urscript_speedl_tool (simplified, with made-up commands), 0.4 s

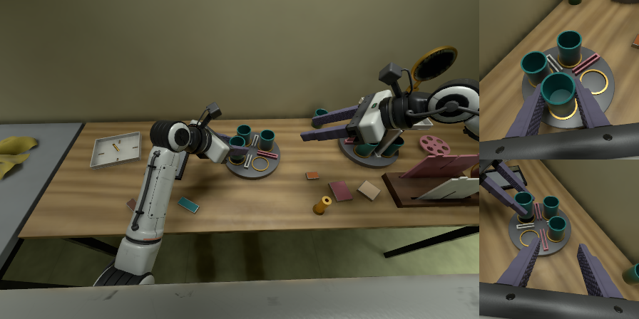R 195 378 373, -59 68 44, 60 0 80, 62. L -5 476 393, 52 71 48, 68 0 -73, 46. Base. Camera 562, 0 81 58, 100 0 0

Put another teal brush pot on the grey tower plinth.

right: speedl(in_tool([0.000, 0.000, 0.000, 0.00, 0.00, 0.00]), a=5)
right: rq_move(132)
left: speedl(in_tool([-0.012, 0.001, 0.013, 0.00, 0.00, 0.00]), a=5)
left: rq_move(184)
set_base([0.000, 0.000, 0.000])
